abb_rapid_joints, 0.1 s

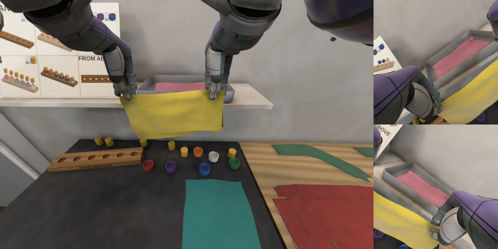R joints 144 35 -76 119 -99 100 -98, 446 -57 432, 12 0 -99, 99 0 12, 1, tips 14 39 123, 21 52 126, 4 58 124, -12 50 122. L joints 137 48 -68 124 80 -102 72, 444 131 432, 12 0 -99, -99 0 -12, 0, tips 15 -40 123, 22 -52 125, 4 -58 124, -13 -51 122. Torso joints 435. Base. Head 0 35. Camera 173 0 535, 82 0 -57, 0 -100 0
T_ROB_R: MoveAbsJ [143.5,35.0,-76.4,119.0,-99.2,100.1,-98.3], vmax, fine, tool0;
T_ROB_R: g_MoveTo 1.1;
T_ROB_R: Set_thumb [14.3,39.1,123.0];
T_ROB_R: Set_index [20.9,52.2,125.6];
T_ROB_R: Set_middle [3.7,58.2,124.3];
T_ROB_R: Set_ring [-12.2,50.3,121.5];
T_ROB_L: MoveAbsJ [136.5,47.9,-67.5,123.6,80.2,-102.3,71.6], vmax, fine, tool0;
T_ROB_L: g_MoveTo 0.2;
T_ROB_L: Set_thumb [15.0,-39.6,123.4];
T_ROB_L: Set_index [22.0,-51.6,125.4];
T_ROB_L: Set_middle [3.7,-58.0,123.9];
T_ROB_L: Set_ring [-12.5,-50.7,121.8];
Set_torso [435.2];
Set_base [0.0,0.0,0.0];
Set_head [0.1,35.0];

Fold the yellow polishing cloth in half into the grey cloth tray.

T_ROB_R: MoveAbsJ [146.2,35.8,-74.8,116.0,-97.8,101.1,-102.0], vmax, fine, tool0;
T_ROB_R: g_MoveTo 0.0;
T_ROB_R: Set_thumb [16.4,47.2,120.2];
T_ROB_R: Set_index [20.2,44.3,122.6];
T_ROB_R: Set_middle [3.7,58.8,124.3];
T_ROB_R: Set_ring [-12.2,50.2,121.5];
T_ROB_L: MoveAbsJ [141.6,45.2,-68.9,119.5,81.6,-102.4,70.7], vmax, fine, tool0;
T_ROB_L: g_MoveTo 0.0;
T_ROB_L: Set_thumb [16.5,-47.2,121.1];
T_ROB_L: Set_index [20.8,-44.0,122.5];
T_ROB_L: Set_middle [3.7,-58.7,124.6];
T_ROB_L: Set_ring [-12.5,-51.2,121.8];
Set_base [0.0,0.1,0.0];
